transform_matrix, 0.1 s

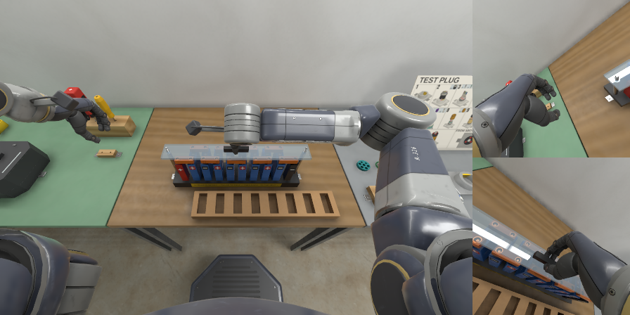R 457 2 189, 0 0 -100, 100 -3 0, 10, tips 15 34 125, 24 58 126, 7 59 125, -10 43 56, -22 42 51. L 450 382 262, 0 0 -100, -100 0 0, 29, tips 14 -25 124, 24 -69 125, 6 -69 125, -10 -40 66, -21 -39 60. Base. Head 0 54. Camera 106 2 625, 58 0 -81, 0 -100 0
right matrix: 0.031 1.000 0.002 0.457 1.000 -0.031 0.000 0.002 0.000 0.002 -1.000 0.189; gripper: 0.010; thumb: 0.015 0.034 0.125; index: 0.024 0.058 0.126; middle: 0.007 0.059 0.125; ring: -0.010 0.043 0.056; little: -0.022 0.042 0.051
left matrix: 0.001 -1.000 -0.003 0.450 -1.000 -0.001 -0.002 0.382 0.002 0.003 -1.000 0.262; gripper: 0.029; thumb: 0.014 -0.025 0.124; index: 0.024 -0.069 0.125; middle: 0.006 -0.069 0.125; ring: -0.010 -0.040 0.066; little: -0.021 -0.039 0.060
base: 0.000 0.000 0.000
head: -0.001 0.949

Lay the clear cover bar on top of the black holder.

right matrix: 0.030 1.000 0.001 0.457 1.000 -0.030 0.000 0.002 0.000 0.001 -1.000 0.189; gripper: 0.013; thumb: 0.015 0.031 0.125; index: 0.024 0.061 0.126; middle: 0.007 0.061 0.125; ring: -0.011 0.042 0.056; little: -0.021 0.042 0.052
left matrix: 0.001 -1.000 -0.003 0.450 -1.000 -0.001 -0.001 0.383 0.001 0.003 -1.000 0.262; thumb: 0.015 -0.024 0.124
